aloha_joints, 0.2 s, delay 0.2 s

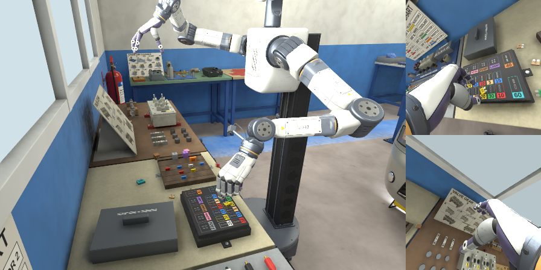R joints 100 24 -69 92 -115 99 -118, 595 -63 1261, 0 0 -100, 100 0 0, 96, tips 15 -12 123, 21 106 124, 4 106 125, -13 107 122, -28 104 102. L joints -38 53 27 116 35 -58 40, 382 522 880, 0 -1 -100, -88 -47 0, 18, tips 15 -24 124, 16 -70 125, 6 -43 74, -10 -40 66, -21 -39 59. Torso joints 763. Base. Camera 579 1133 1352, -17 -90 -39, -98 19 0
[-0.657, 0.918, 0.472, 2.016, 0.603, -1.020, 0.701, 0.19, 0.015, -0.024, 0.124, 0.016, -0.070, 0.125, 0.006, -0.043, 0.074, -0.010, -0.040, 0.066, -0.021, -0.039, 0.059, 1.737, 0.426, -1.210, 1.614, -2.002, 1.724, -2.068, 1.00, 0.015, -0.012, 0.123, 0.021, 0.106, 0.124, 0.004, 0.106, 0.125, -0.013, 0.107, 0.122, -0.028, 0.104, 0.102, 0.763, 0.000, 0.000, 0.000]

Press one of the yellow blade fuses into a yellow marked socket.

[-0.627, 0.911, 0.425, 2.008, 0.572, -1.015, 0.718, 0.19, 0.015, -0.023, 0.124, 0.015, -0.070, 0.125, 0.006, -0.043, 0.074, -0.010, -0.040, 0.066, -0.021, -0.039, 0.059, 1.737, 0.426, -1.210, 1.614, -2.002, 1.724, -2.068, 1.00, 0.015, -0.012, 0.123, 0.021, 0.106, 0.124, 0.004, 0.106, 0.125, -0.013, 0.107, 0.122, -0.028, 0.104, 0.102, 0.763, 0.000, 0.000, 0.000]
